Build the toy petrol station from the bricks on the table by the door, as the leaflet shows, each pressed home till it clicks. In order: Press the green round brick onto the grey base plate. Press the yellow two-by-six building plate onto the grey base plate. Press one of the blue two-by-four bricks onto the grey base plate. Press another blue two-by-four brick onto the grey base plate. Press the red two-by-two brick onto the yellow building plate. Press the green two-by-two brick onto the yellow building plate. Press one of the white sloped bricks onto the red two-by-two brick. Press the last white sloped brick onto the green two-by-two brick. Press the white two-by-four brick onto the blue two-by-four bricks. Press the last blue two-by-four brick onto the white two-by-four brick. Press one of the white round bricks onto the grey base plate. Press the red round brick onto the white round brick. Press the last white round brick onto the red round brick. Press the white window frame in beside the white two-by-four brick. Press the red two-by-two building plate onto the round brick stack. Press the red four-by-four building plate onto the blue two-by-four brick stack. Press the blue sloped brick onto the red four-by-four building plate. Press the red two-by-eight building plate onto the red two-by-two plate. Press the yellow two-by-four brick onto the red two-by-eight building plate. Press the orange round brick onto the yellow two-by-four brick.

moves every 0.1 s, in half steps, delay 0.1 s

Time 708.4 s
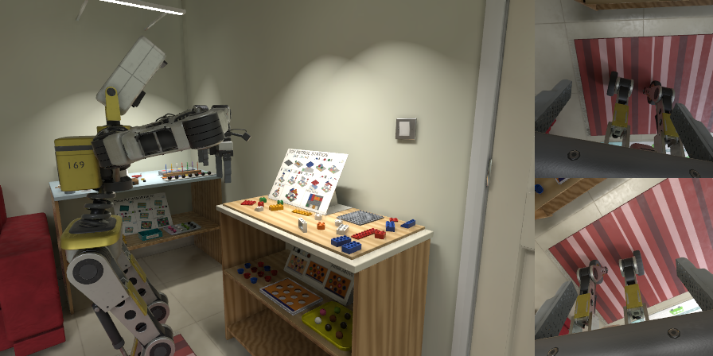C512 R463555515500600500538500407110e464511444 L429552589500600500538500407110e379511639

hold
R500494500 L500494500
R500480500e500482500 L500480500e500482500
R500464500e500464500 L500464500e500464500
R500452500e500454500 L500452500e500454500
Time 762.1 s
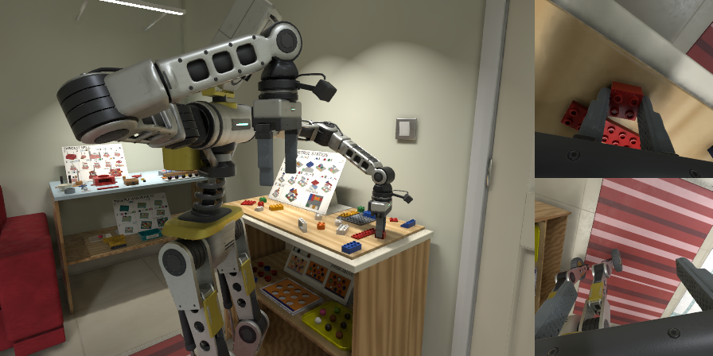C512 R509531385500600500464500407110e444501363 L602609524500600500447500415031e557520569

L497450543500472500500
L493452575500458500500
L490462602500448500500e458472573
L486476615500444502500e452478572
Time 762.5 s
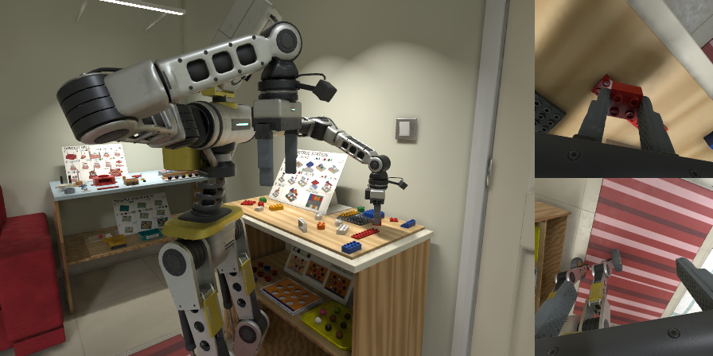C512 R509531385500600500464500407110e444500363 L600600539501600500473500404031e551514582

L486486620500442502500e450486566
L486492622500442502500e447494561
L488494622500444500500e446494555
L486500622502444500500e449494546
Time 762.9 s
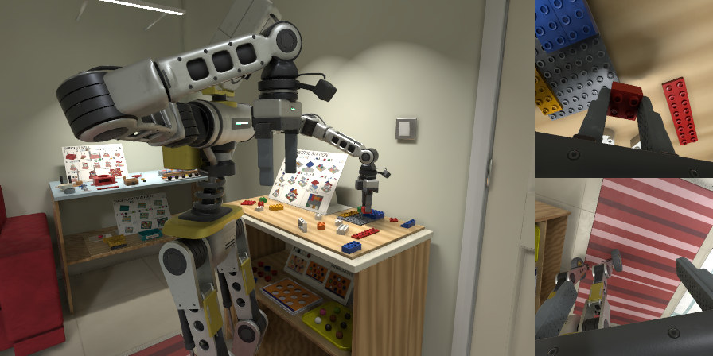C512 R509531385500600500464500407110e444500363 L598597565500600499516499401031e540512595

L486504622502442500500
L488510618500444500500
L491524594500454500500
L493536561502466500500
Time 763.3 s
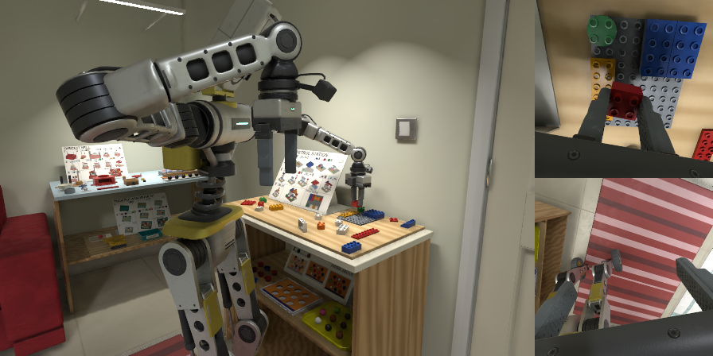C512 R509531385500600500464500407110e444500363 L596599587500600499550500413031e533512601

L498534531502482500500
L499524510
L500512500
hold
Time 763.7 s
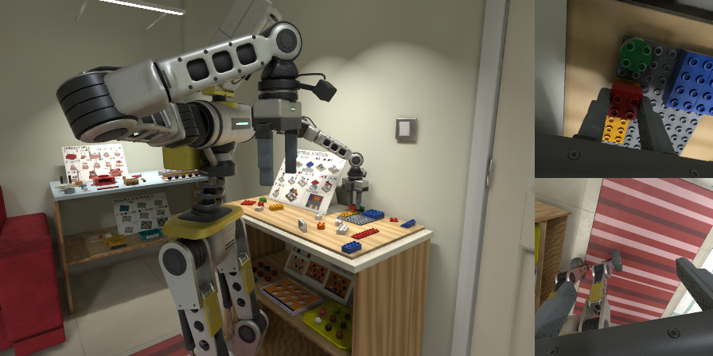C512 R509531385500600500464500407110e444500363 L595605593500600500559500420031e533513601

hold
hold
L500504500498500502500
L500506500
L500508500500498502500
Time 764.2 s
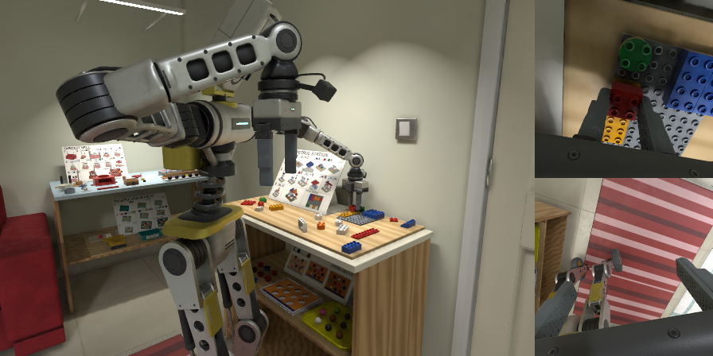C512 R509531385500600500464500407110e444500363 L595606592499600499559500419031e534514600

L500506500
L500504498500500500500
L500506498
L500514498
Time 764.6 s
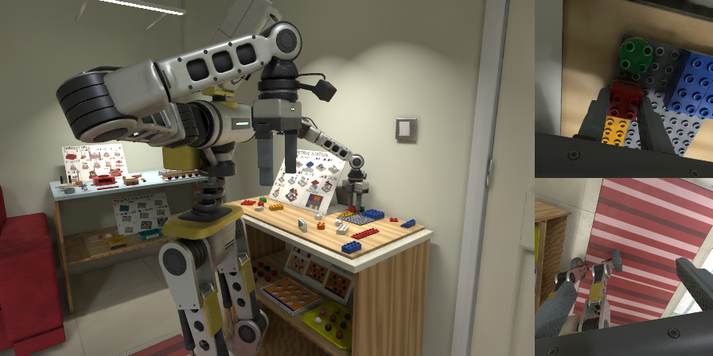C512 R509531385500600500464500407110e444500363 L595607592499600500560501420031e535514600

L500522500
L500522500
hold
hold
